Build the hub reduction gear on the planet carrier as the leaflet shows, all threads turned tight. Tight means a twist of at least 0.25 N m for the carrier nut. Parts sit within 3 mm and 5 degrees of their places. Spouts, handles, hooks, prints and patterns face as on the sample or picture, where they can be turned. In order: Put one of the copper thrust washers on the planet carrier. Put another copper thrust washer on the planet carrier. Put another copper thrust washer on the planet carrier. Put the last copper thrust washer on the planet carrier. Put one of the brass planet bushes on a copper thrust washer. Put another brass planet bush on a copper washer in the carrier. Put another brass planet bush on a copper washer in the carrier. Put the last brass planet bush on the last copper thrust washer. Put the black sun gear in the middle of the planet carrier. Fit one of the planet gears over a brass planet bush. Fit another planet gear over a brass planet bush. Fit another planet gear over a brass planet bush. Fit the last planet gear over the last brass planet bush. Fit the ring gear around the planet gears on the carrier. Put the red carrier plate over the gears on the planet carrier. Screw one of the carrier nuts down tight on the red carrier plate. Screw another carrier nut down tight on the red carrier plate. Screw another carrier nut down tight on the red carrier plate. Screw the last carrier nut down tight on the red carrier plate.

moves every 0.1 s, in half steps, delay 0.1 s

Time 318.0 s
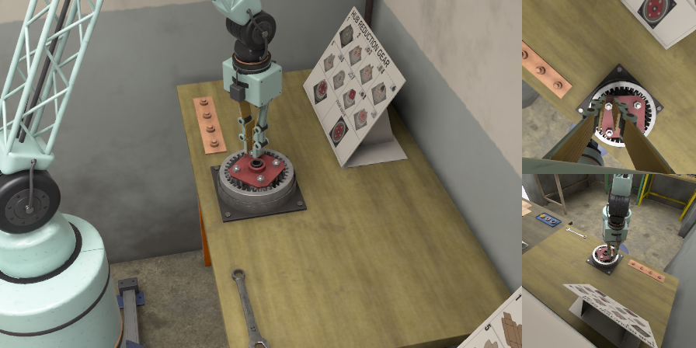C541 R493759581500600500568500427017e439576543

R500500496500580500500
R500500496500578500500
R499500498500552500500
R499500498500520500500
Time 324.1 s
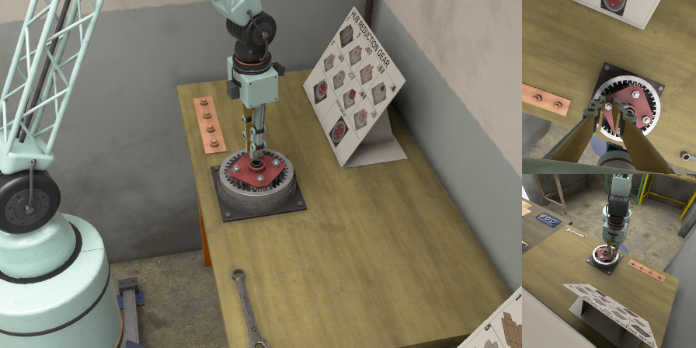C541 R493759581500600500535500406016e439576543

R499500498
hold
hold
R500500500500500500510
R500500500500494500506
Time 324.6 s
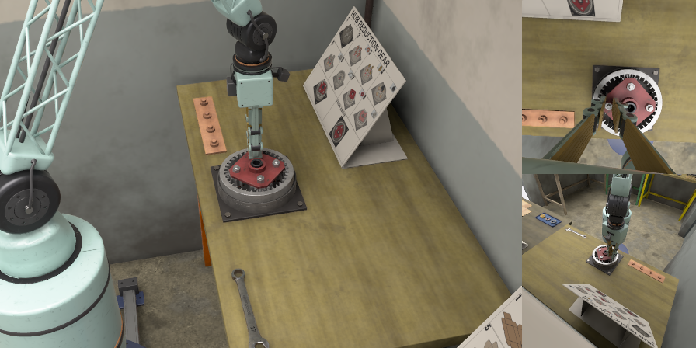C541 R493759580500600500512500401016e440576543

R501500502500466500500
R502500506500434500500
R500500506500420500500
R498500505500418500500
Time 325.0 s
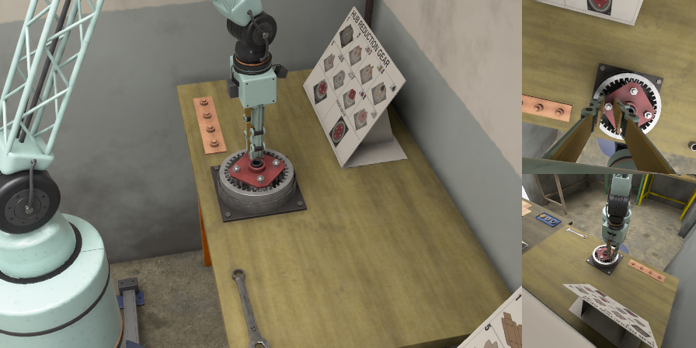C541 R494759581500600500537500407022e440576543

R497500503500420500500
R497500503500420500500
R495500504500418500500
R494500502500418500500
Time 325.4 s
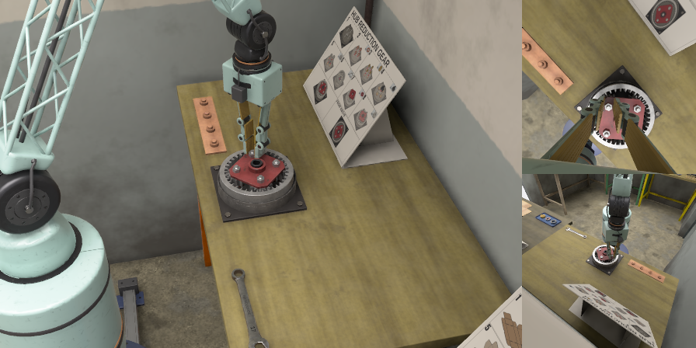C541 R493759582500600500584500446022e439577544

R494500500500422500500
R496500500500424500500
R496500500500422500500
R496500500500422500500
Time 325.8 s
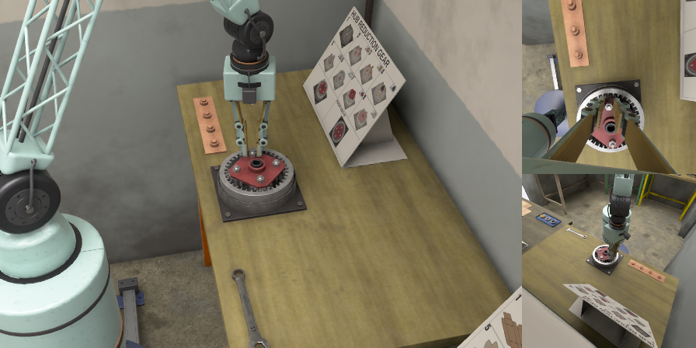C541 R492759582500600500600500505022e439576544

R495500498500424500500
R497500497500424500500
R497500497500422500500
R497500497500422500500
